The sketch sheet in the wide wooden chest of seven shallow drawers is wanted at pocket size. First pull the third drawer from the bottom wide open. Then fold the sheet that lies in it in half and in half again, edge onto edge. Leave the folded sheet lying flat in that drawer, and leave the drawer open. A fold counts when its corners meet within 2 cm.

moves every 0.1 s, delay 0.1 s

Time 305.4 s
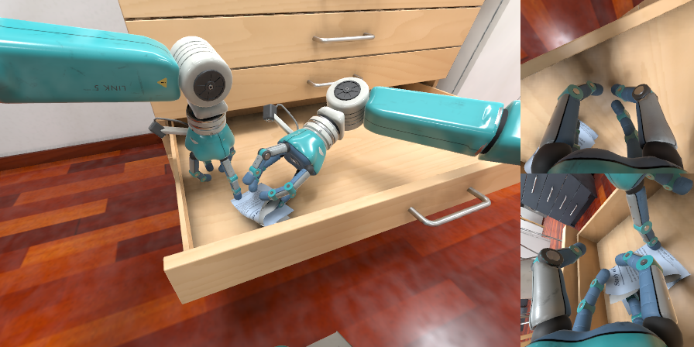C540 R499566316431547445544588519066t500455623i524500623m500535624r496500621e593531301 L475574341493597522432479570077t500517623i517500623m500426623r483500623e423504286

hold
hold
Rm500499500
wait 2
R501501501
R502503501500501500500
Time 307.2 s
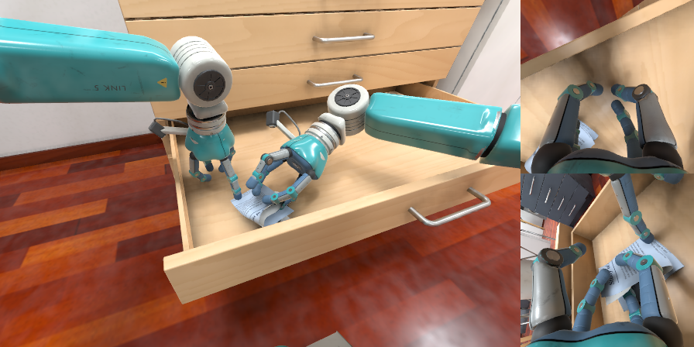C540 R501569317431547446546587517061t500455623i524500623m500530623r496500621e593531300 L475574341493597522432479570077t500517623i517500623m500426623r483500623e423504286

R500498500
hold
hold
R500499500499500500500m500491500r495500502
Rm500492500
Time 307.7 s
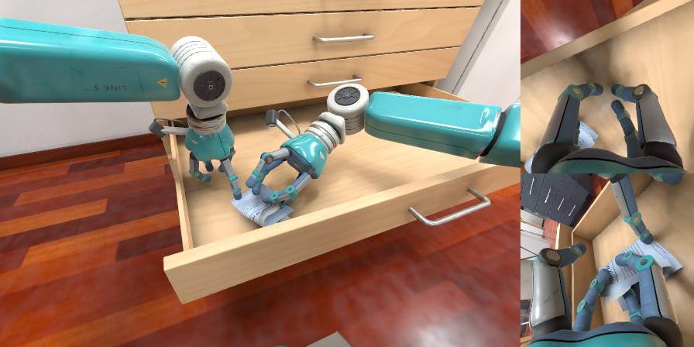C540 R501569318431547446546587517061t500455623i524500623m500530623r496500621e592531300 L475574341493597522432479570077t500517623i517500623m500426623r483500623e423504286

R500499499500500500500m500492500r496500502
Rm500495499
hold
R500498500
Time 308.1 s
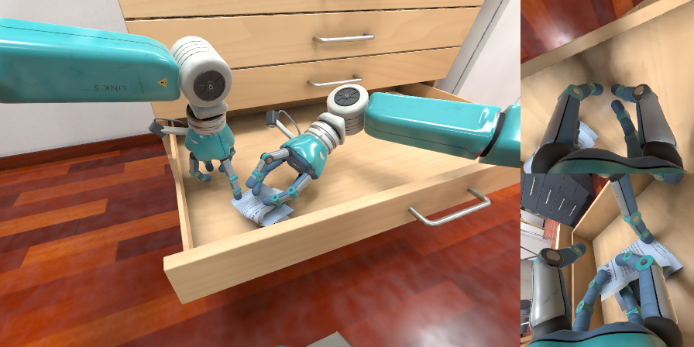C540 R501569317431547445546587517053t500455623i524500623m500522623r492500623e592531300 L475574341493597522432479570077t500517623i517500623m500426623r483500623e423504286

Rm500498500
hold
hold
R501500500
R502502500501499501500
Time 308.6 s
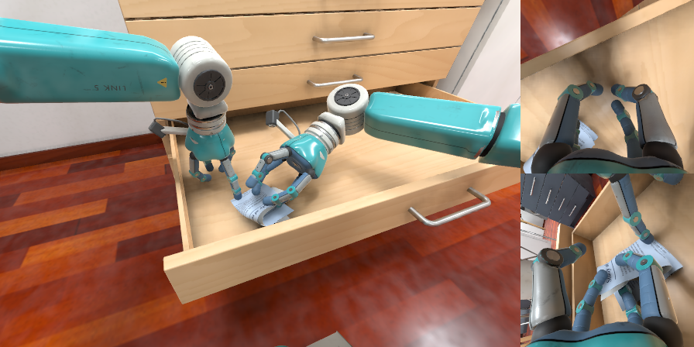C540 R501569318431547446546587517052t500455623i524500623m500521623r492500623e592531300 L475574341493597522432479570077t500517623i517500623m500426623r483500623e423504286

R502503499
R501502499501499501500
R501502500502499501500
R501502500
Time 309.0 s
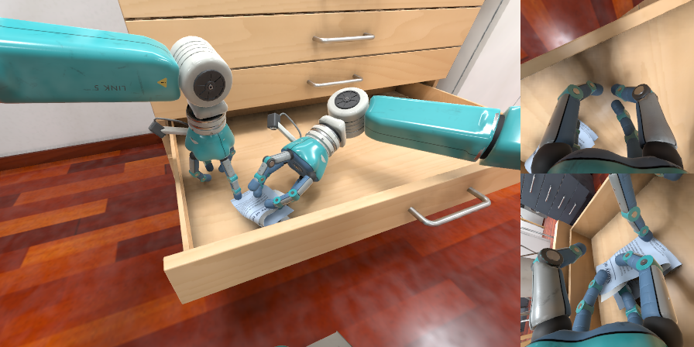C540 R501570318431547445544588519051t500455623i524500623m500520623r492500623e592531300 L475574341493597522432479570077t500517623i517500623m500426623r483500623e423504286

R501501499
hold
hold
hold
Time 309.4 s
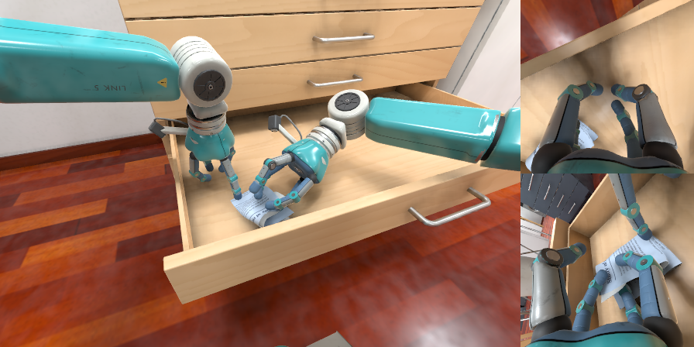C540 R502571317431547445544588519051t500455623i524500623m500520623r492500623e592532300 L475574341493597522432479570077t500517623i517500623m500426623r483500623e423504286

R501499501
R502499502
hold
hold
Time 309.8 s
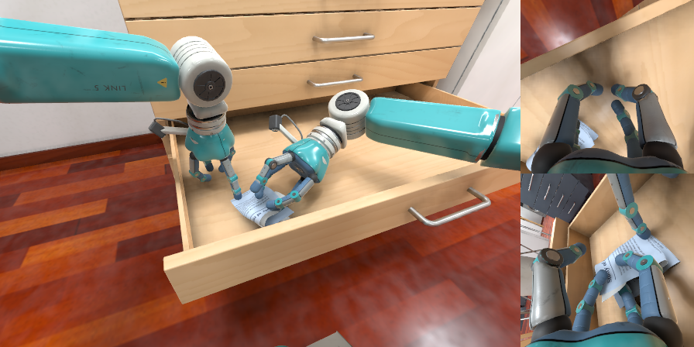C540 R502571318431547445544588519051t500455623i524500623m500520623r492500623e593531300 L475574341493597522432479570077t500517623i517500623m500426623r483500623e423504286

hold
Rm500494500r494500500
hold
Rm500493500r494500500
Rm500494499
hold
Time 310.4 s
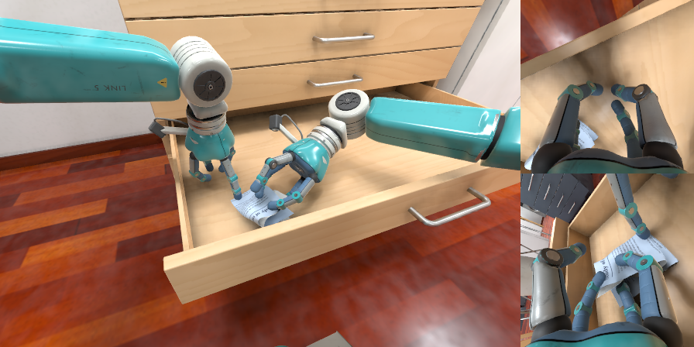C540 R502571318431547445544588519047t500455623i523500623m500516624r487500623e593531300 L475574341493597522432479570077t500517623i517500623m500426623r483500623e423504286

hold
Rm500497499
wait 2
Rm500492499r498500500
hold
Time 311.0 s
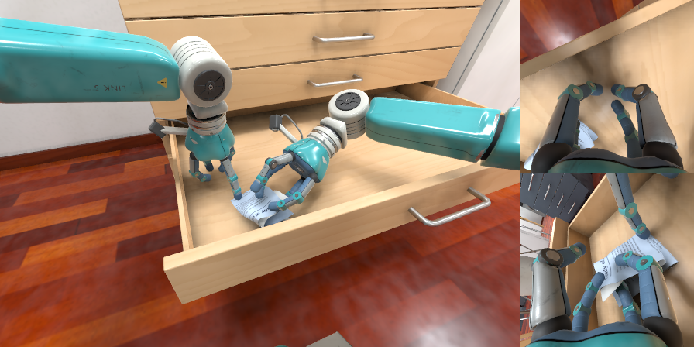C540 R502571318431547446544588519045t500455623i523500623m500513624r486500623e593531300 L475574341493597522432479570077t500517623i517500623m500426623r483500623e423504286

Rm500492498r498500500
hold
hold
hold
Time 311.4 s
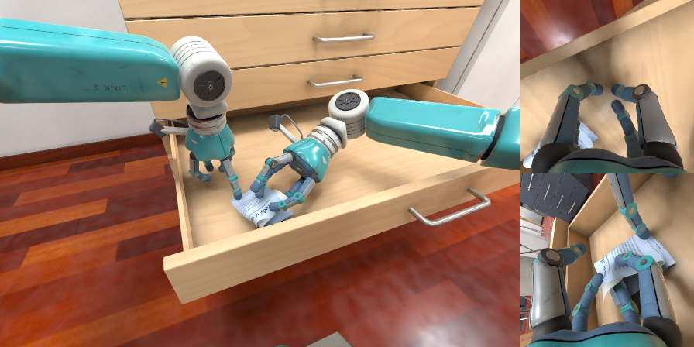C540 R502571318431547445544588519040t500455623i523500623m500509624r484500623e593531300 L475574341493597522432479570077t500517623i517500623m500426623r483500623e423504286

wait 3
Rm500491495
hold
Rm500492495
Rm500493495
hold
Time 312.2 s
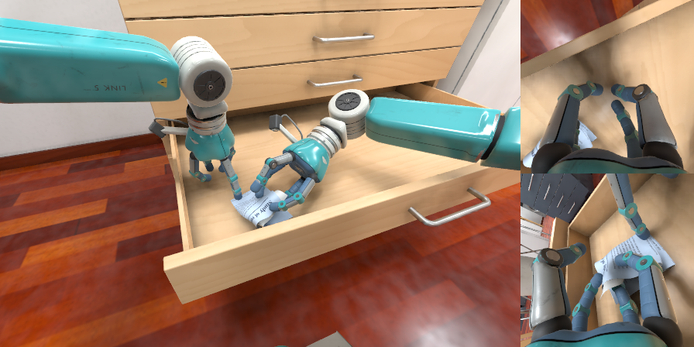C540 R502571318431547445544588519036t500455623i523500623m500505622r484500623e593531300 L475574341493597522432479570077t500517623i517500623m500426622r483500623e423504286

hold
hold
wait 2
Ri493500500r502500500
hold
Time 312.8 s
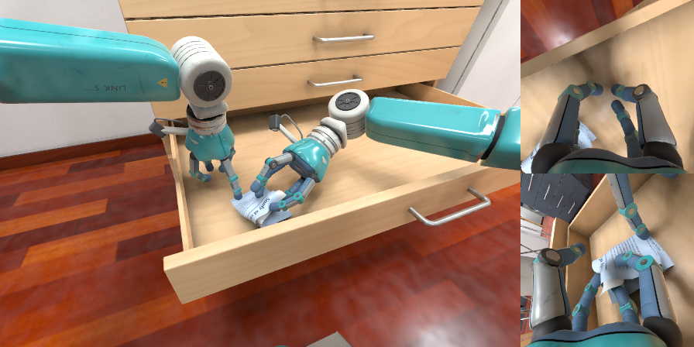C540 R502571318431547445544588519033t500455623i523500623m500502619r484500623e593531300 L475574341493597522432479570078t500517623i517500623m500426622r483500623e423504286

Ri493500500
Ri493500499r501500500
hold
hold
hold
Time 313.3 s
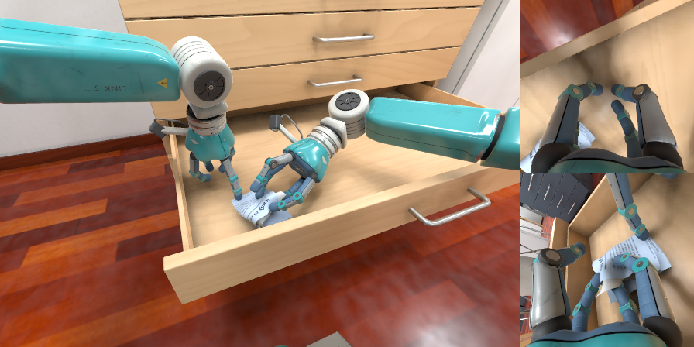C540 R502571318431547446544588519033t500455623i521500625m500502619r484500624e593531300 L475574341493597522432479570078t500517623i517500623m500425622r483500623e423505286

hold
hold
R500497500505497504500
R499495500510493508500
R499495500512492509500
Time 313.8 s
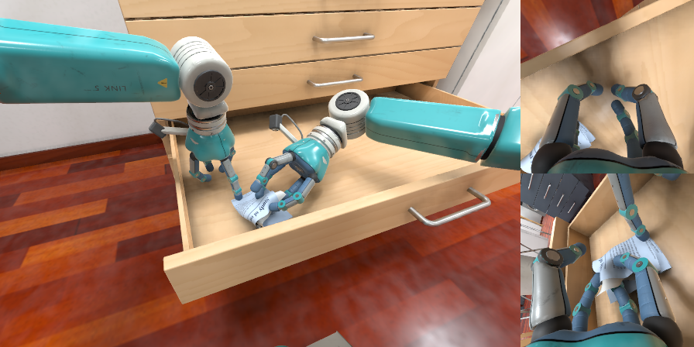C540 R502571318430547446542588523033t500455623i520500625m500502619r484500624e593532300 L475574341493597522432479570079t500517623i517500623m500425622r483500623e423505286

R499495500511492509500
R500496499507495506500
hold
hold
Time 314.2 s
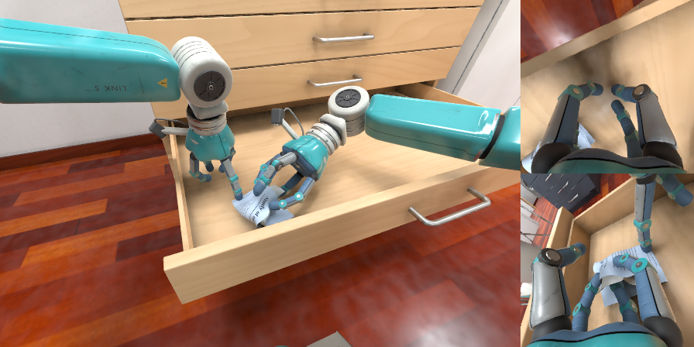C540 R502570318430547446528587540032t500455623i518500624m500501619r484500624e592532299 L475574341493597522432479570079t500517623i517500623m500424622r483500623e423504286

hold
Ri496500499
hold
hold
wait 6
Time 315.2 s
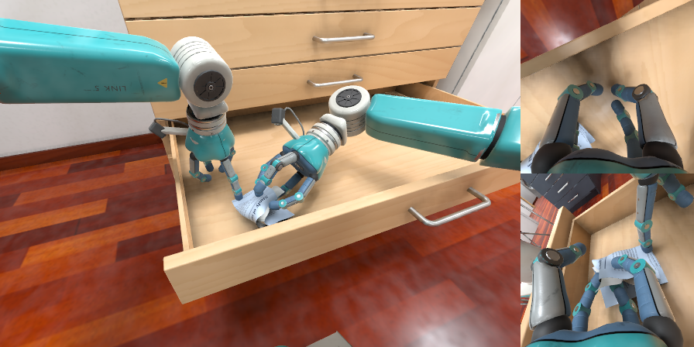C540 R502570318430547446528587540032t500455623i517500624m500501619r484500624e592532299 L475574341493597522431479570079t500517623i517500623m500424622r483500623e423505286

Ri506500499m500509504r494500499
hold
Ri506500499m500508504r494500499
Ri507500500r492500500
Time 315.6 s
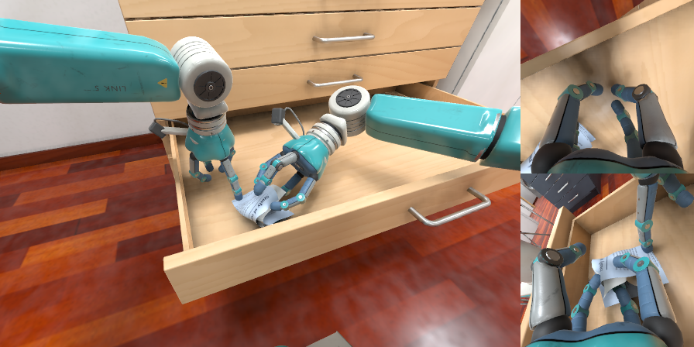C540 R502570318430547446528587540040t500455623i522500623m500509622r479500623e592532299 L475574341493597522431479570079t500517623i517500623m500424622r483500623e423505286

Ri508500500r491500501
hold
hold
Rr498500500
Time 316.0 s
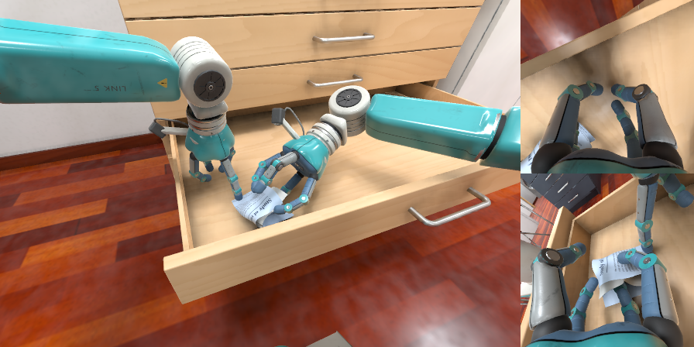C540 R502570318430547446528587540041t500455623i529500623m500510623r471500623e592532299 L475574341493597522431479570079t500517623i517500623m500424622r483500623e423505286

Ri501500500
hold
hold
Rm500506500
hold
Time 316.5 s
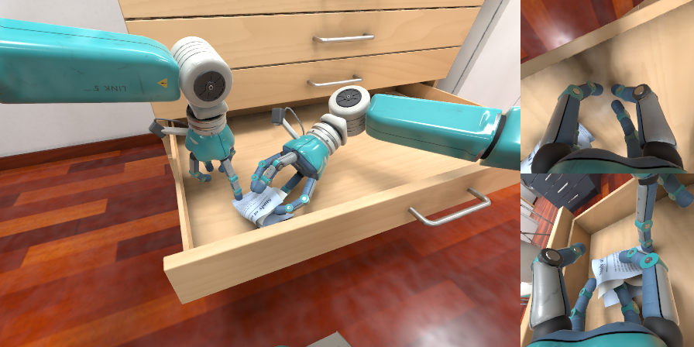C540 R502570318430547446528587540041t500455623i530500623m500510623r471500623e592532299 L475574341493597522431479570079t500517623i517500623m500424622r483500623e423505286

Rm500506500
Rm500506499
Rm500506500
Rm500507500
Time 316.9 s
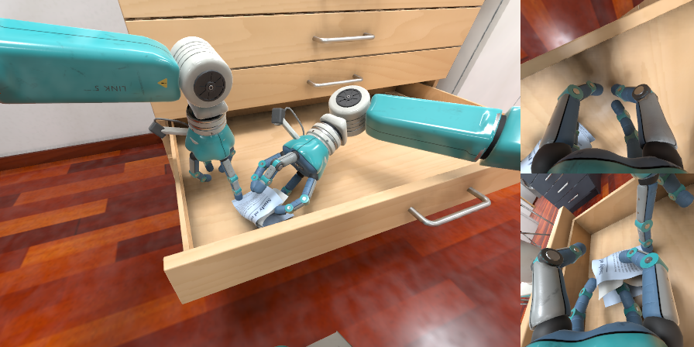C540 R502570318430547446528587540048t500455623i530500623m500517622r470500623e592532299 L475574341493597522432479570079t500517623i517500623m500424622r483500623e423505286

Rm500509501
hold
hold
hold
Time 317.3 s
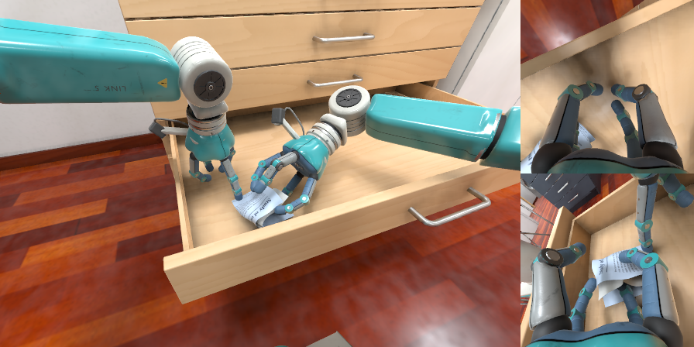C540 R502570318430547446528587540057t500455623i530500623m500525623r470500623e592532299 L475574341493597522432479570079t500517623i517500623m500424622r483500623e423505286

Ri510500500r495500500
hold
hold
hold
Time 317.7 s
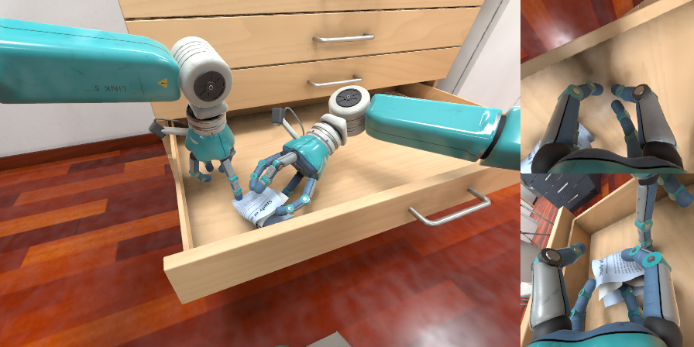C540 R502570318430547446528587540058t500455623i537500623m500527623r467500623e592532299 L475574341493597522432479570079t500517623i517500623m500424622r483500623e423505286

hold
hold
hold
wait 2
R515498509
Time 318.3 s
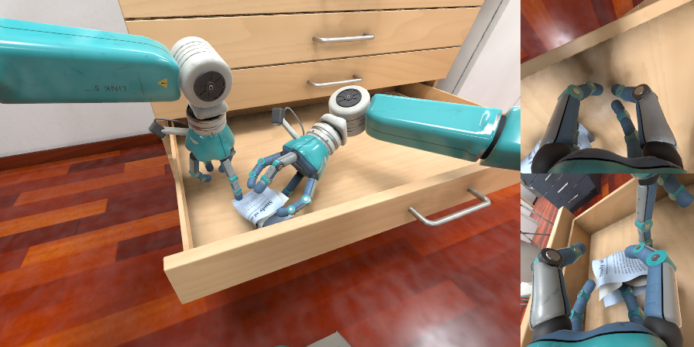C540 R502570318430547446528587540058t500455623i539500623m500527623r466500623e592532299 L475574341493597522432479570079t500517623i517500623m500424622r483500623e423505286

R529496517 L499496499
R535494520 L496479498
R532492518 L493464498
R520494511 L494472499
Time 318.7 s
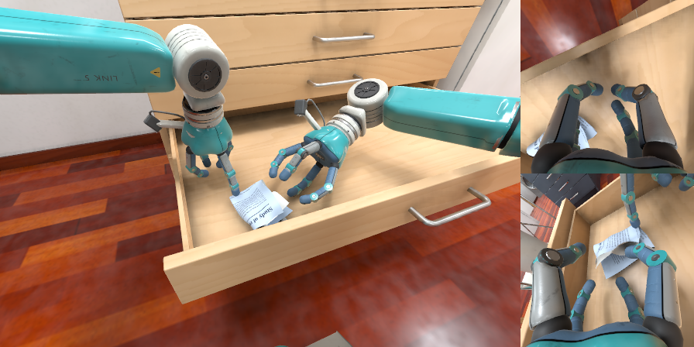C540 R515568326430547446528587540058t500455623i539500623m500527623r466500623e599527301 L473566341493597523432479570077t500517623i517500623m500427623r483500623e419501288

L498489499
hold
hold
L510492498
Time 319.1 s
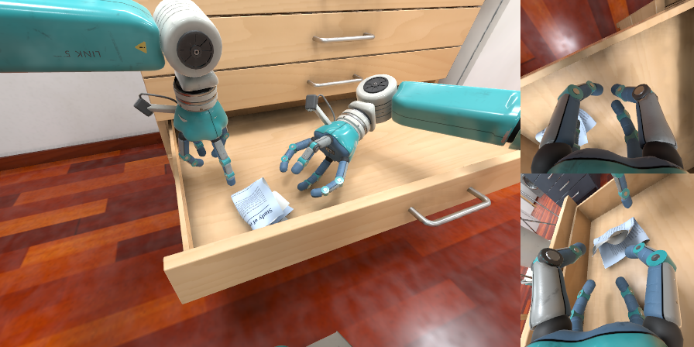C540 R517567327430547446528587540058t500455623i539500623m500527623r466500623e599527301 L473564341493597522432479570076t500517623i517500623m500427623r483500623e418500288

L521487496
L527491495
L525500496
L517506499
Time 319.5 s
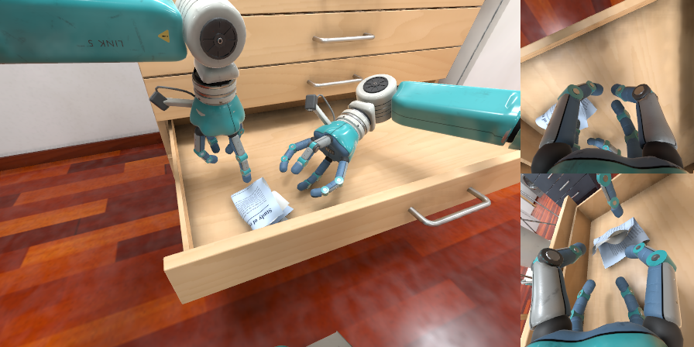C540 R517567327430547446528587540058t500455623i539500623m500527623r466500623e599527301 L483561339492597522432479570076t500517623i517500623m500427623r483500623e426499289

L508509502
L504511504
L503511504
L502510504
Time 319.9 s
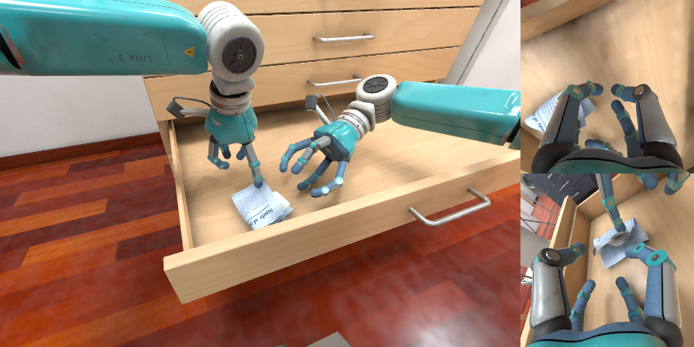C540 R517567327430547446528587540058t500455623i539500623m500527623r466500623e599527301 L485566341492597522432479570076t500517623i517500623m500427623r483500623e430501288

L501509505
L502509504
L501508504
L501506503
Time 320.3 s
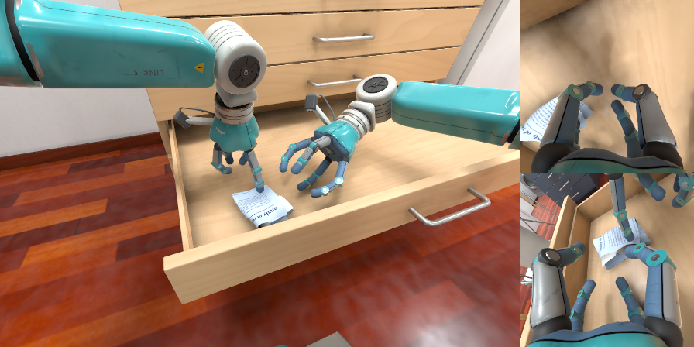C540 R517567327430547446528587540058t500455623i539500623m500527623r466500623e599527301 L486571343492597522432479570076t500517623i517500623m500427623r483500623e434502288

L501504502
hold
hold
L500499500
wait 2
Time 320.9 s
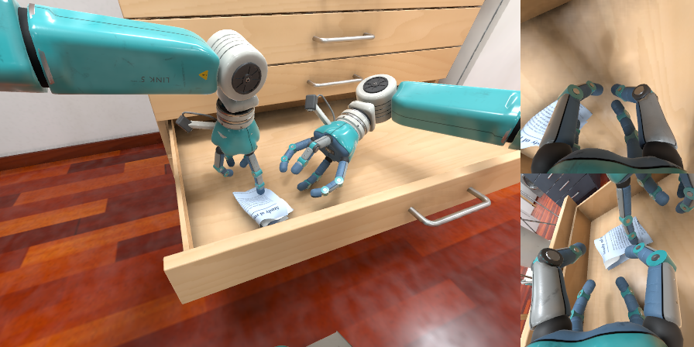C540 R517567327430547446528587540058t500455623i539500623m500527623r466500623e599527301 L486572343492597522432479570076t500517623i517500623m500427623r483500623e435503287

L500494499
L500490498
L498485496
L497482495
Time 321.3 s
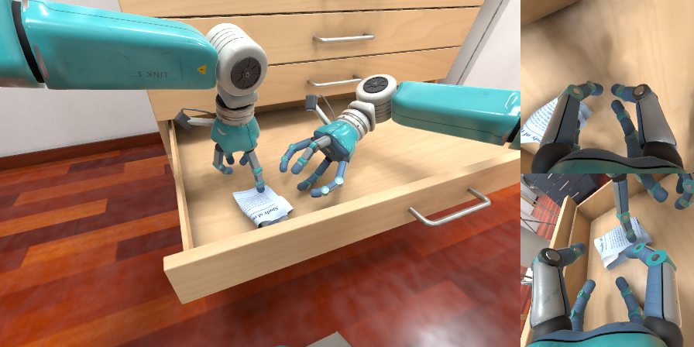C540 R517567327430547446528587540058t500455623i539500623m500527623r466500623e599527301 L486569342492597522432479570076t500517623i517500623m500427623r483500623e433502288

L496479495
L493477495
L484479496
L478483497
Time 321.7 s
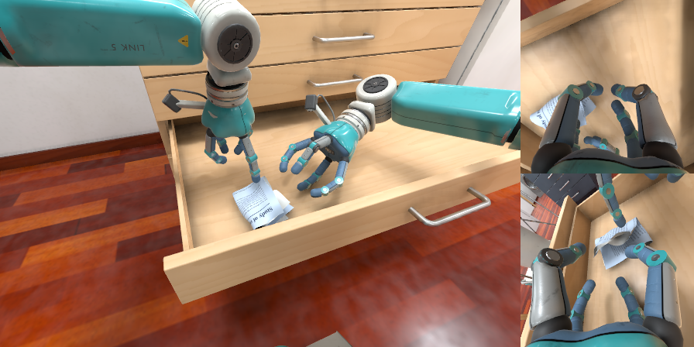C540 R517567327430547446528587540058t500455623i539500623m500527623r466500623e599527301 L482560341493597523432478570076t500517623i517500623m500427623r483500623e425499289

L484490499
hold
L500498499
hold
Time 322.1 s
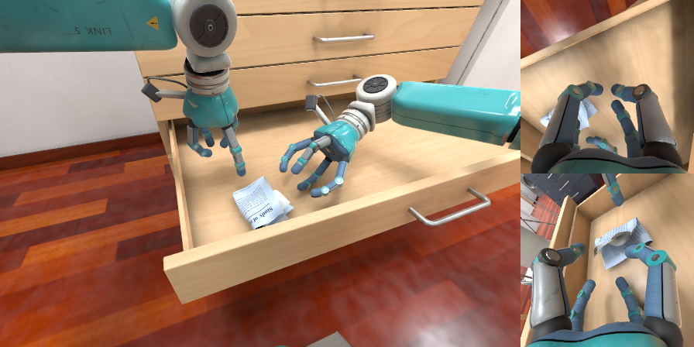C540 R517567327430547446528587540058t500455623i539500623m500527623r466500623e599527301 L478558340493597522432479570076t500517623i517500623m500427623r483500623e421498289

hold
L500499500t500510500i494500500m500493497r493500500
Lt500514501m500487493r494500499
Lt500523504i494500500m500486492r493500499
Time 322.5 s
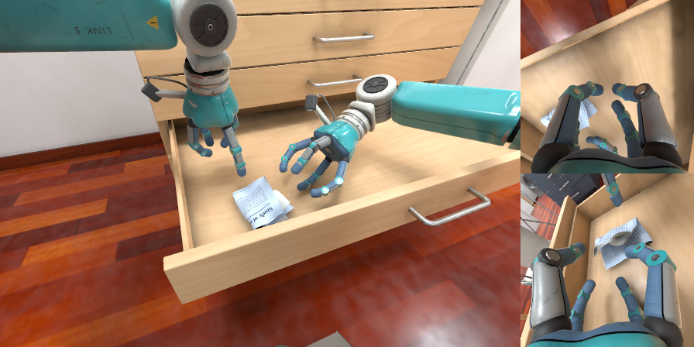C540 R517567327430547446528587540058t500455623i539500623m500527623r466500623e599527301 L478558340493597522432479570084t500521623i515500623m500424622r480500623e421498290

Lt500523502m500488492r492500500
Lt500523500m500489492r491500501
Lt500523498m500490492r490500501
Lt500523496m500492493r491500501
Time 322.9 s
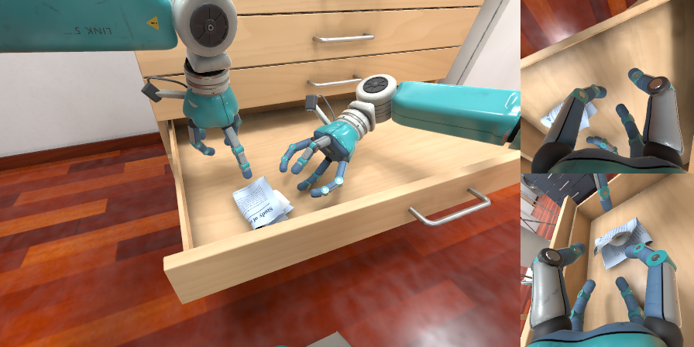C540 R517567327430547446528587540058t500455623i539500623m500527623r466500623e599527301 L478558340493597522432479570126t500549626i510500623m500409613r472500623e421498289

Lt500523494
Lt500522492r496500500
Lt500519491
Lt500515493
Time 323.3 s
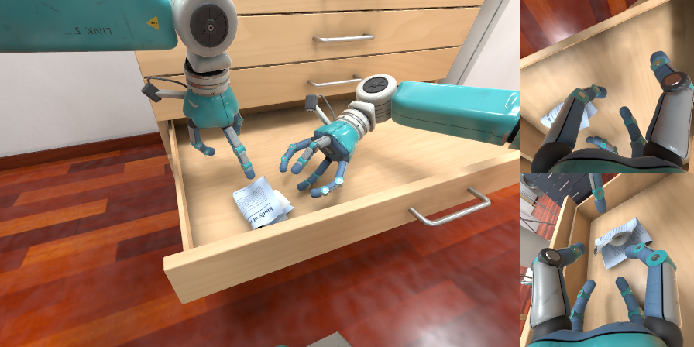C540 R517567327430547446528587540058t500455623i539500623m500527623r466500623e599527301 L478558340493597522432479570126t500580617i510500623m500404608r464500623e421498290

Lt500510495
L501499499t500507496
L503500496497502499500t500507496
L505502491495505498500t500507496
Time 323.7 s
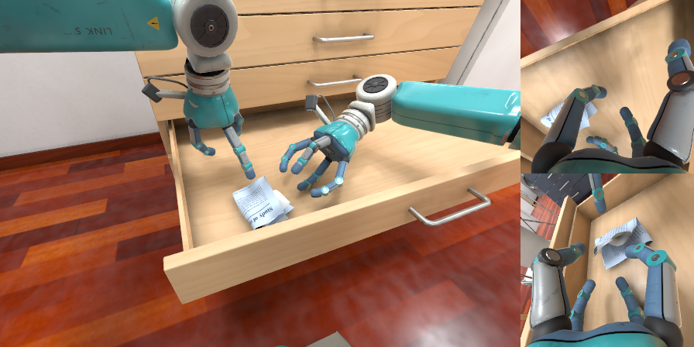C540 R517567327430547446528587540058t500455623i539500623m500527623r466500623e599527301 L478558340493598521432480571126t500591611i510500623m500404608r464500623e421498289

L507504487493508498500t500506496
L509505484491510498500t500507493
L510506484490511497500t500505495
L510506484490511497500t500502497
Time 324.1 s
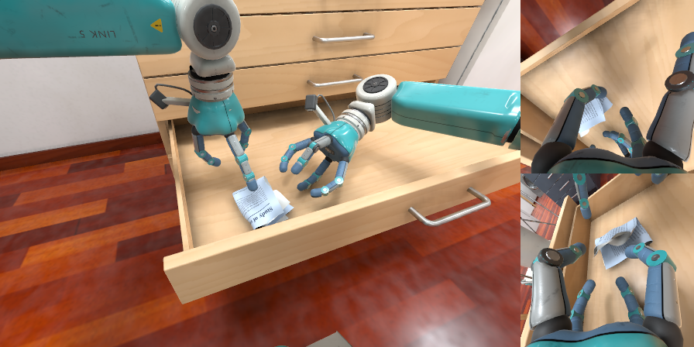C540 R517567327430547446528587540058t500455623i539500623m500527623r466500623e599527301 L482561333499600509443492582126t500600605i510500623m500404608r464500623e422500289

L510506483490510497500t500499500
L509507484491509498500
L507511488494507499500t500499501
L504513492497504499500
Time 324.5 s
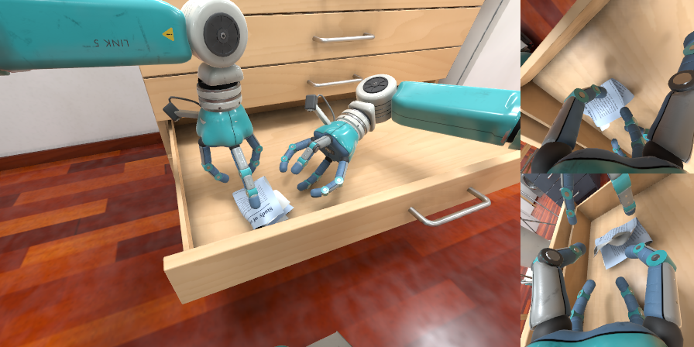C540 R517567327430547446528587540058t500455623i539500623m500527623r466500623e599527301 L486565326502600496454505589126t500598605i510500623m500404608r464500623e425502288

L502508496
L501502499499500500500
hold
hold
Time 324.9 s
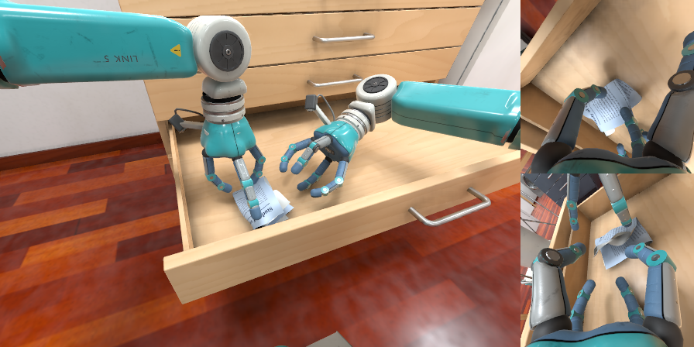C540 R517567327430547446528587540058t500455623i539500623m500527623r466500623e599527301 L487568325503600494455507589126t500599606i510500623m500404608r464500623e426503287

L500504500
L500509500
L500510500
L501509500
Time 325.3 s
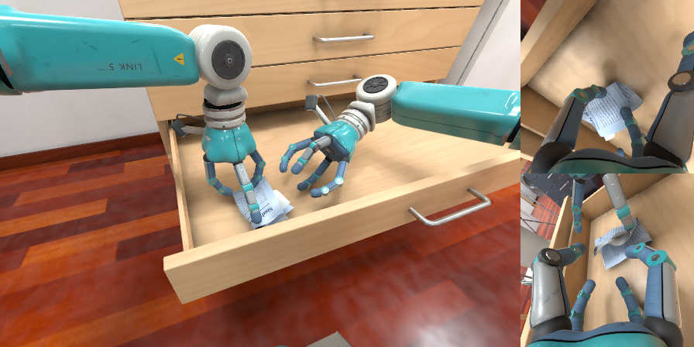C540 R517567327430547446528587540058t500455623i539500623m500527623r466500623e599527301 L487571325503600494455507589126t500599606i510500623m500404608r464500623e428504287

L501507500
L501505500
L500503500
hold
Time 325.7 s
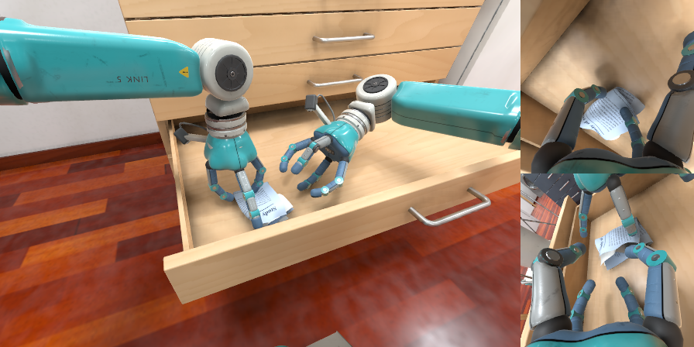C540 R517567327430547446528587540058t500455623i539500623m500527623r466500623e599527301 L487574326503600494455507589126t500599606i510500623m500404608r464500623e429506286

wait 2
Li497500500
hold
Li497500500
hold
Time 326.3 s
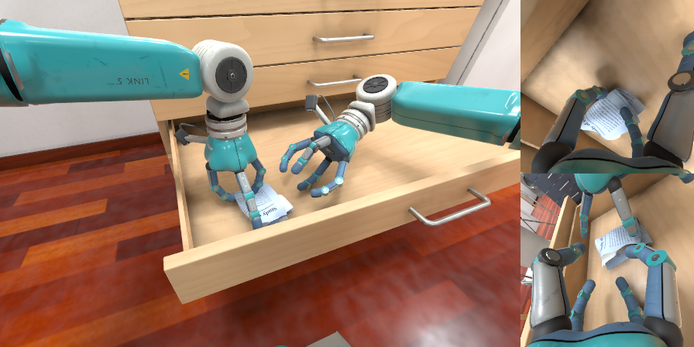C540 R517567327430547446528587540058t500455623i539500623m500527623r466500623e599527301 L487574326503600494455507589126t500599606i508500623m500404608r464500623e429506286

hold
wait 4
L501501500
L501503500
L500504499
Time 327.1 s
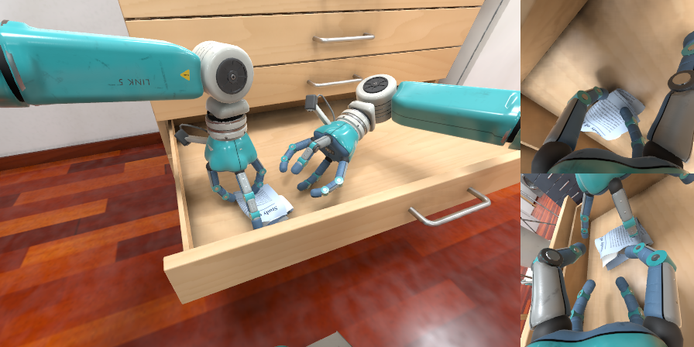C540 R517567327430547446528587540058t500455623i539500623m500527623r466500623e599527301 L487575326503600494455507589126t500599606i507500623m500404608r464500623e429506286

L500503499
L500502500
L500501500
hold
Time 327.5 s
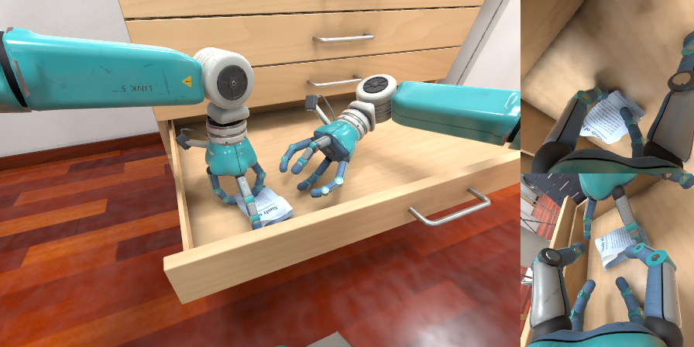C540 R517567327430547446528587540058t500455623i539500623m500527623r466500623e599527301 L487577326503600494455507589126t500599606i507500623m500404608r464500623e430507286

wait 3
L500500500
hold
L500499500
L500499499
hold
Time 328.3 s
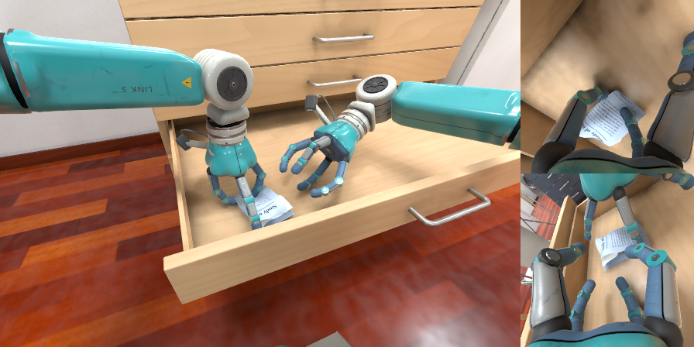C540 R517567327430547446528587540058t500455623i539500623m500527623r466500623e599527301 L487577326503600494455507589126t500599606i507500623m500404608r464500623e430507285

hold
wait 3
L501499500500500501500
L501499500499500502500
L501499499499501502500
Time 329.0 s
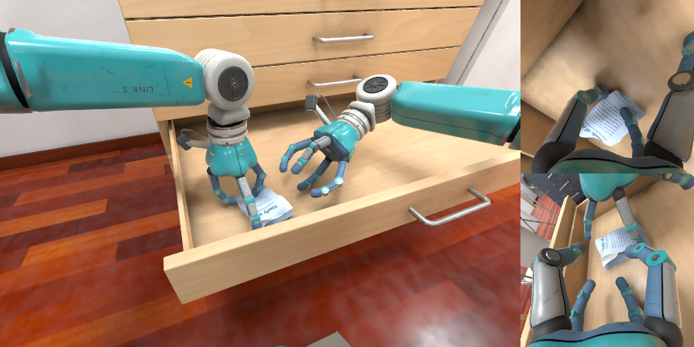C540 R517567327430547446528587540058t500455623i539500623m500527623r466500623e599527301 L487577326502600493455507589126t500599606i507500623m500404608r464500623e431506286

L500499499
hold
hold
Lr509500500
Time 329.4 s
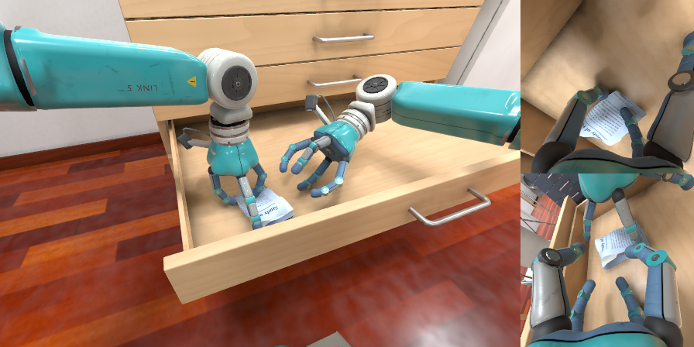C540 R517567327430547446528587540058t500455623i539500623m500527623r466500623e599527301 L487577326501600493456507589126t500599606i507500623m500404608r464500623e431506286

hold
Lr509500500
hold
hold
hold
